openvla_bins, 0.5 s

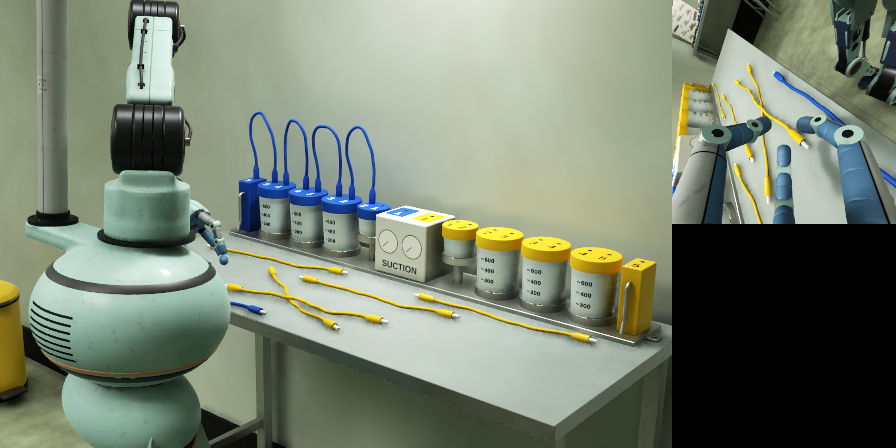R -250 70 1970, 60 71 -37, -44 68 58, 34, tips 0 -25 146, 22 13 146, -22 13 146. Base. Camera 676, 0 -96 -27

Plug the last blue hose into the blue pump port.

128 128 128 128 128 128 62 128 128 128 128 128 128 128 128 128 107 90 129
